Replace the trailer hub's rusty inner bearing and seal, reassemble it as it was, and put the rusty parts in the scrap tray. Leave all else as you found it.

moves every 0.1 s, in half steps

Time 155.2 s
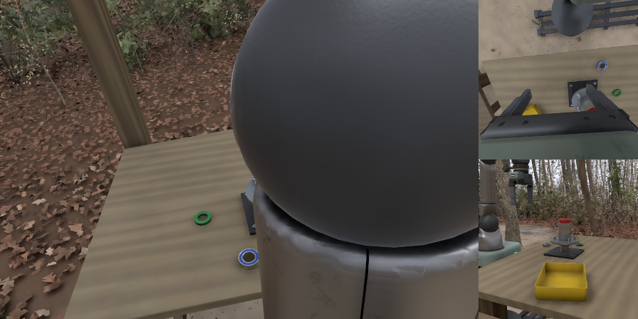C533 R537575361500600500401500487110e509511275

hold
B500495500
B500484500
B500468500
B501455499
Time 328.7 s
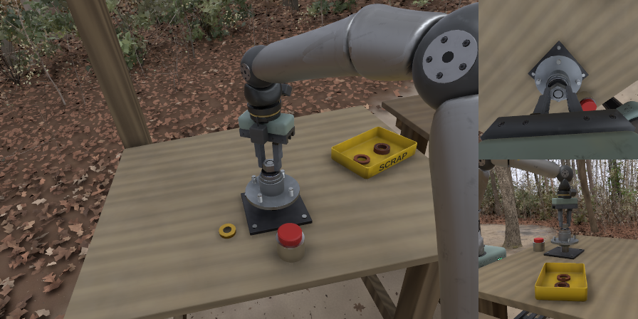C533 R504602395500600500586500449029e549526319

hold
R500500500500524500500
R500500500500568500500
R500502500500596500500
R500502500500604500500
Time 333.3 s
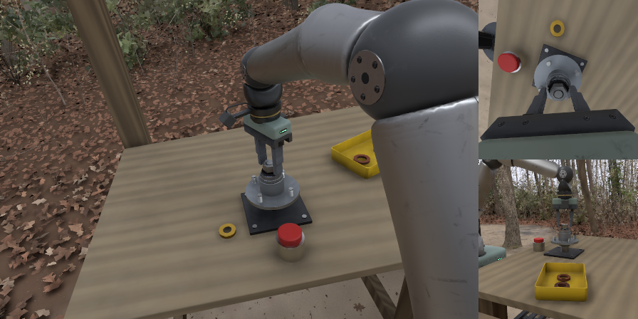C533 R504602395500600500445500584046e532522312

R500502500500394500500
R500500500500394500500
R500500500500396500500
R500500500500396500500
R500500500500396500500
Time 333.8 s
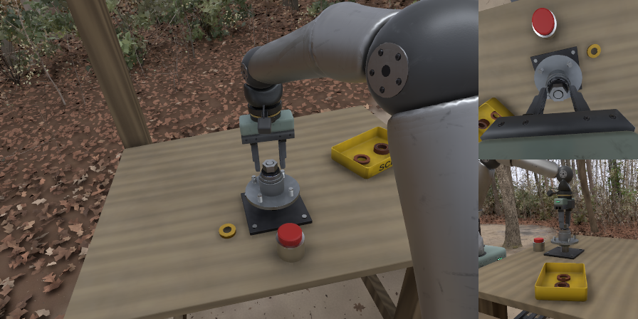C533 R504602395500600500400500499046e536522314

R500500500500394500500
R500500500500396500500
R500500500501394498500e522504510
R500500500501394498500
R500500500500396500500
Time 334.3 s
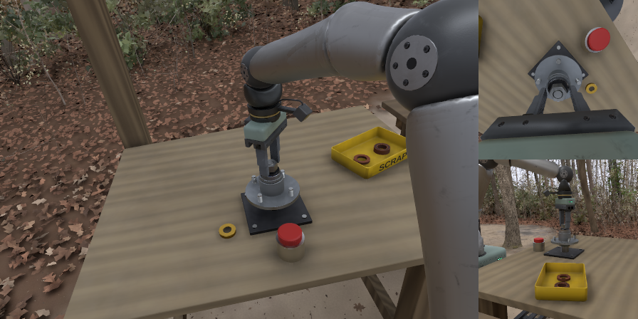C533 R504602395500600500457500410046e542523316

R500500500500396500500
R500500500500394500500
R500502500500396500500
R500500500501396498500
R500500500501396498500
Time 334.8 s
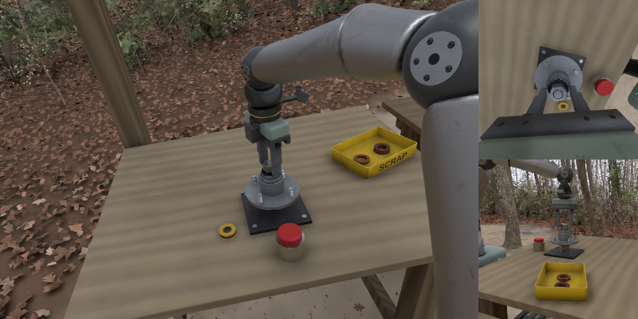C533 R504602395500600500553500415046e547525318

R500500500500402500500
R502500501500440500500
R500500500500480500500
hold
hold
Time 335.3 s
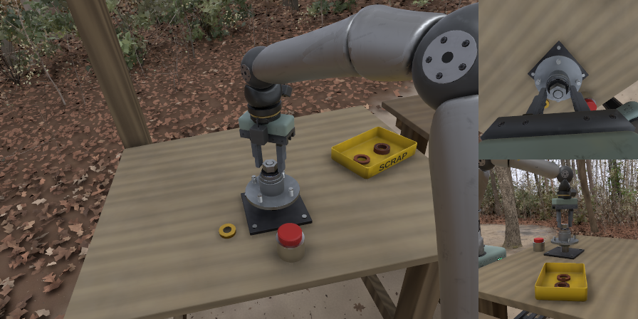C533 R504602395500600500586500449046e549526319

R500500500500500500474
hold
hold
hold
R500500500500508500500
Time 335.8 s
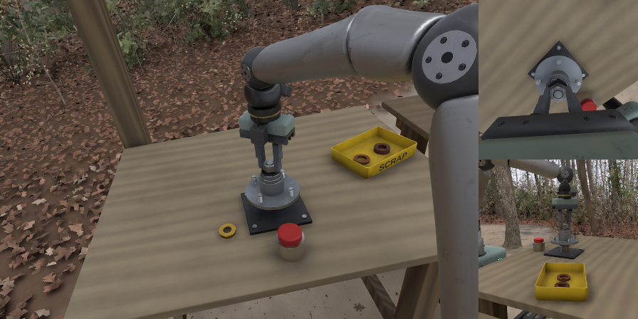C533 R504602395500600500586500449029e549526319

R500500500500546500500
R500500500500584500500
R500500500500602500500
R500500500500604500500
R500500500500604500500
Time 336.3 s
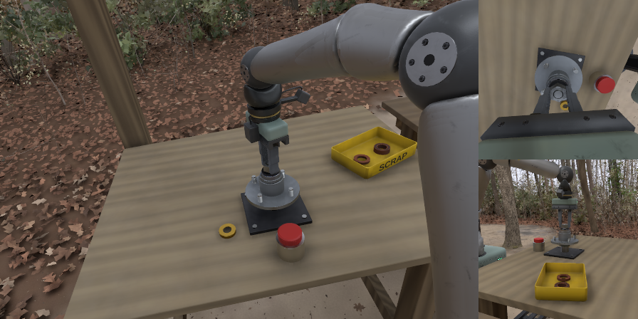C533 R504602395500600500529500404029e545524317

R500500500500606500500
R501500498500606500500
R501500498500604500500
R501500498502604501500
R501500498502604501500e490498493
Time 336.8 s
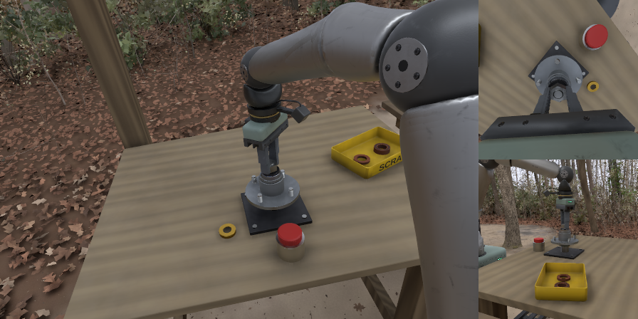C533 R504602395500600500434500424029e539523315

R501500498500604500500
R501500498500606500500
R501500498500606500500
R501500498500604500500
R501500498502604501500
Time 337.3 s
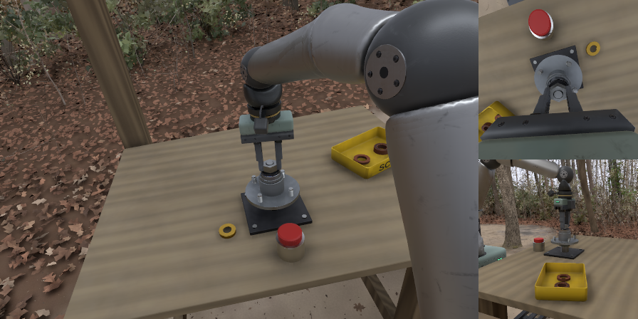C533 R504602395500600500401500515029e535523314

R501500498502606501500
R501500498500606500500
R500500500500604500500
R500500500500604500500
R500500500502606501500
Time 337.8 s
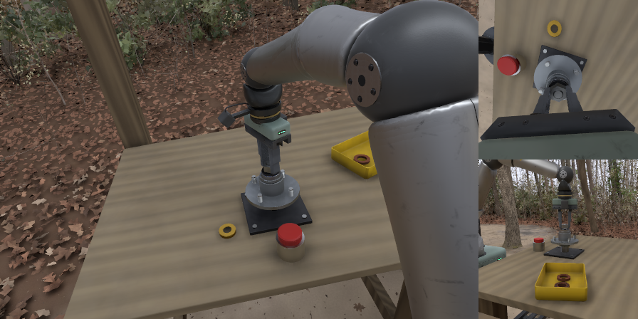C533 R504602395500600500450500587029e531522312

R500500500502606501500
R500500500502604501500
R500500500502606501500
R500500500502606501500
R500500500502604501500
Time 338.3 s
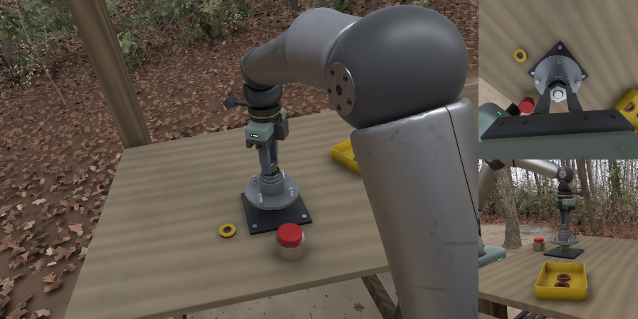C533 R504602395500600500556500583029e526523311

R500500500502598501500
R500500500502560501500
R500500500502520501500
hold
hold
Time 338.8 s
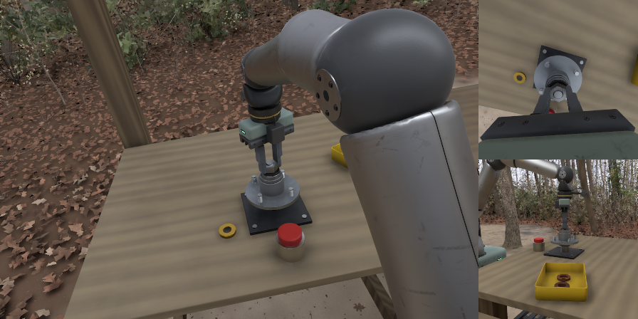C533 R504602395500600500587500548029e524523310

R500500500502500501517
hold
hold
hold
R500500500500492500500
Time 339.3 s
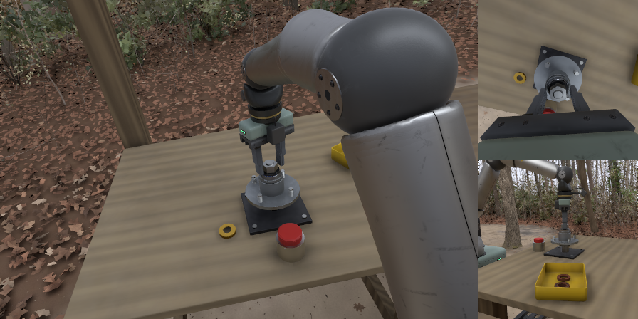C533 R504603395500600500588500548046e524523310

R500500500500456500500
R500500500500416500500
R501500498500398500500e522498507
R500500500501396498500
R500500500501394498500
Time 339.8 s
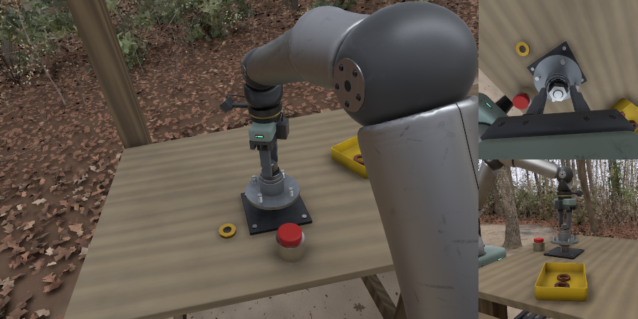C533 R504603395500600500523500597046e528522311

R498500499500394500500
R502500501500396500500
R500500500500396500500
R500500500498396499500
R500500500498394499500
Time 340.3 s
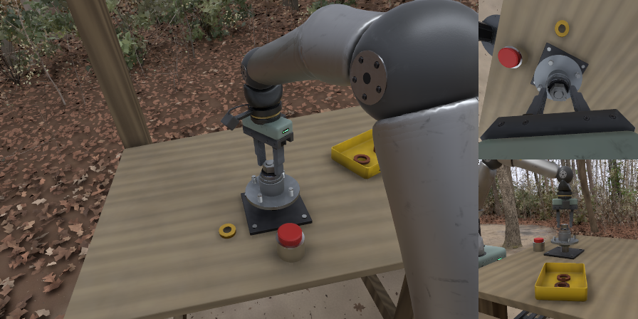C533 R504603395500600500430500571046e532522312

R500500500500394500500
R500500500500396500500
R500500500500396500500
R500500500500394500500
R500500500500396500500
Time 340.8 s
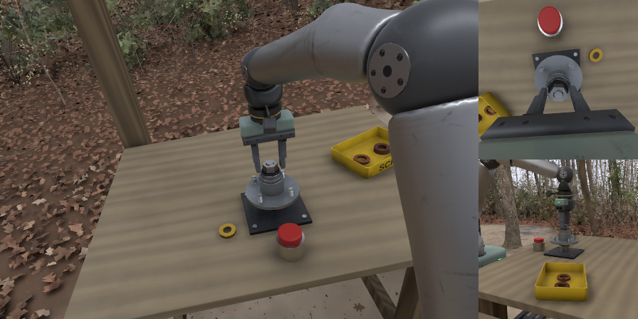C533 R504602395500600500401500488046e536523314

R500500500500396500500
R500500500500396500500
R500500500501394498500e522504510
R500500500500394500500
R500500500500396500500
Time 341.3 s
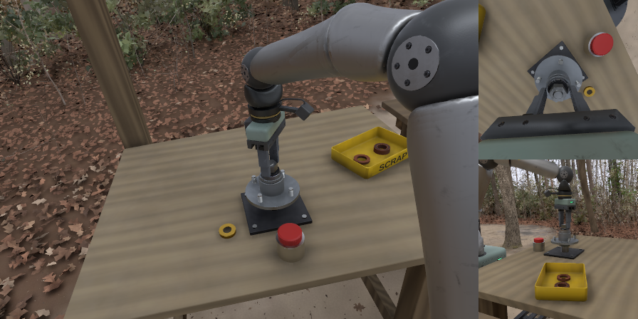C533 R504602395500600500466500406046e542523316

R500500500500396500500
R500500500500394500500
R502500501500396500500
R500500500501396498500
R500500500500396500500
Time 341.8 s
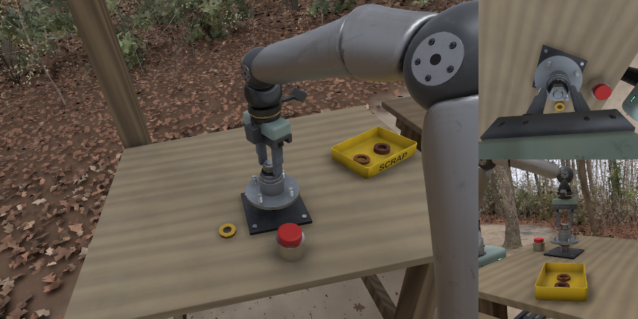C533 R504602395500600500561500421046e547525318

R500500500500402500500
R500500500500440500500
R498500499500480500500
hold
hold
R500500500500500500474
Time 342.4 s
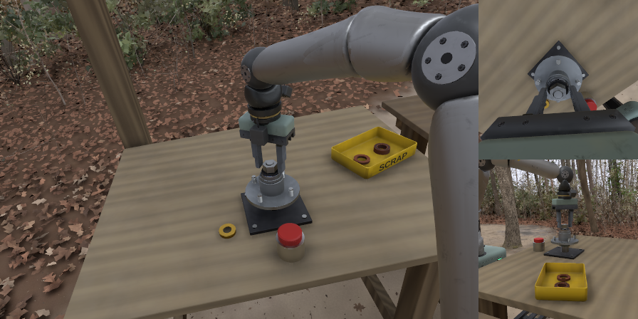C533 R504603395500600500586500449046e549526319

hold
hold
hold
R500500500500508500500
R500500500500542500500
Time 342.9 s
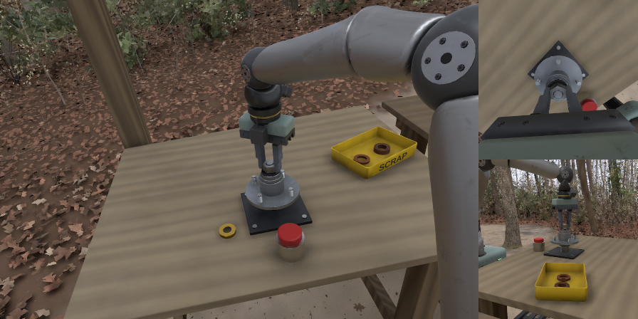C533 R504603395500600500585500448029e549526319

R500500500500580500500
R500500500500598500500
R500500500500600500500
R500500500500600500500
R501500498500598500500
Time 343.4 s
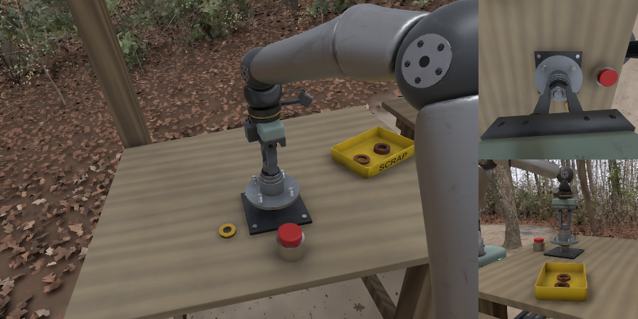C533 R504603395500600500523500403029e544524317

R501500498500598500500
R501500498500600500500
R501500498500600500500
R501500498500600500500
R501500498500600500500e492496495
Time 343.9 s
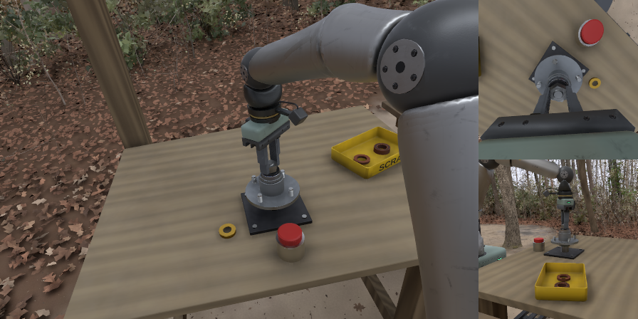C533 R504603395500600500434500425029e539523315

R501500498500600500500
R501500498500600500500
R501500498502600501500
R501500498502600501500
R501500498500600500500
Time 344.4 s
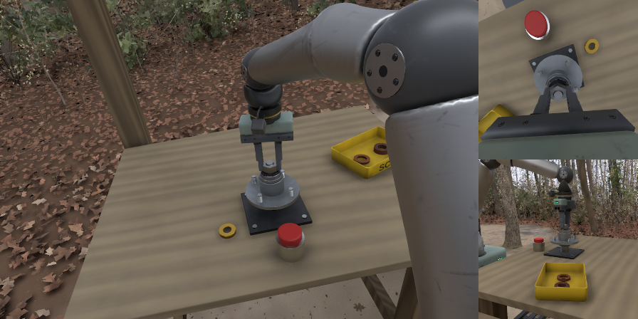C533 R504603395500600500402500521029e535522313

R501500498500600500500
R501500498500600500500
R501500498500600500500
R501500498500600500500
R500500500500600500500
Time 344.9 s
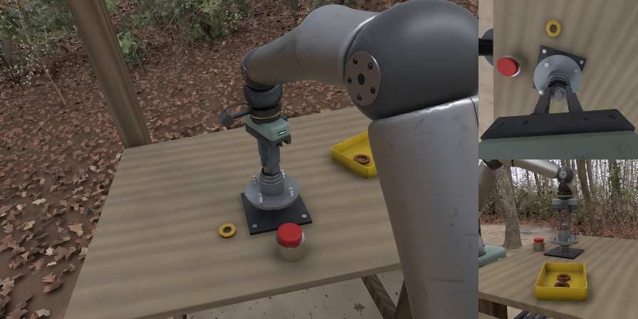C533 R504603395500600500461500592029e531522312

R500500500500596500500
R500500500500588500500
R500500500502578501500
R500500500502564501500
R500500500500550500500
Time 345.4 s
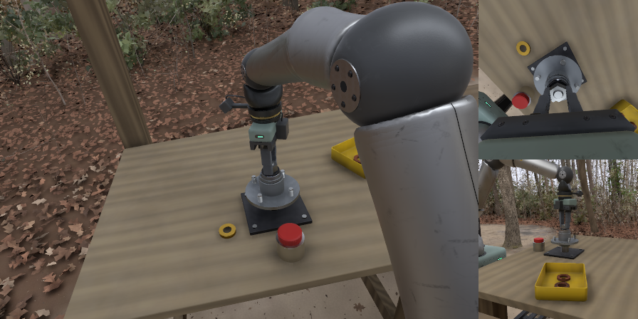C533 R504603395500600500531500595029e527522311

R500500500500530500500
hold
hold
R500500500500526500500
R500500500500546500500
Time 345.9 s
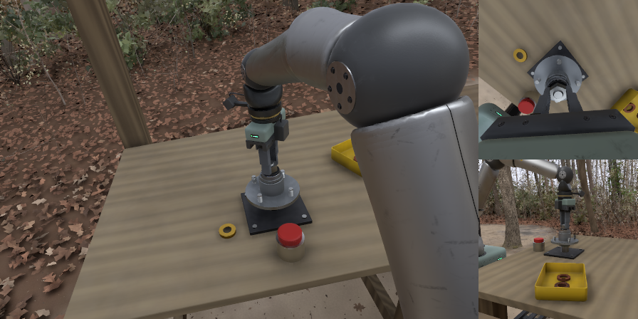C533 R504603395500600500551500586029e527522311

R500500500500534500500
R500500500500516500500
hold
hold
R501500498500506500517
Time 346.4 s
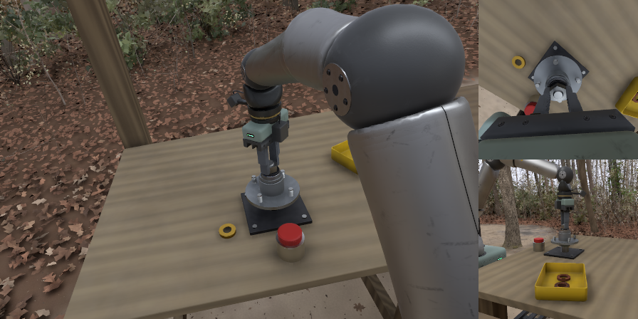C533 R504603395500600500561500579029e526522311

hold
R500500500
hold
R500498500
R500482500500492500500
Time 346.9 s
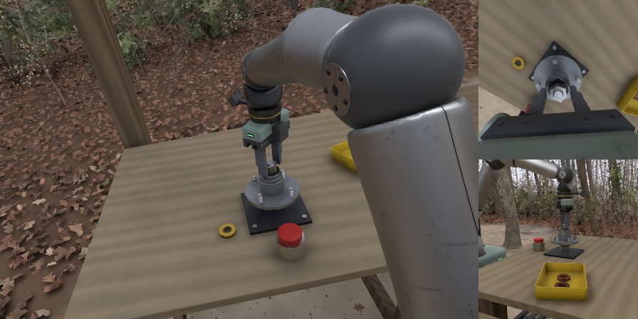C533 R504603395500600500563500577046e526522310

R497466498500484500500
R482460491500480500500
R463464480500478500500
R436488466500478500500
R420516455500478500514
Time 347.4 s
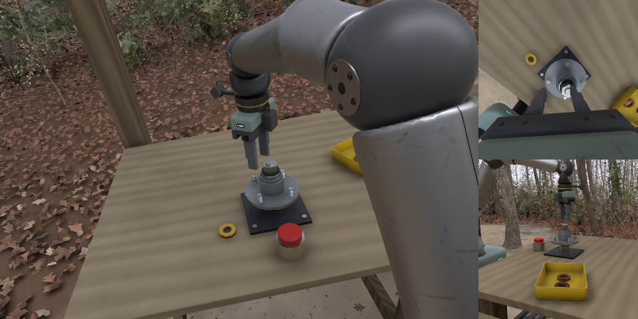C533 R496595391500600500548500588046e525521307

R421544456500478500500
R428564460500480500500
R440578468500480500500
R451588473500478500500e484514518
R467596481500478500500
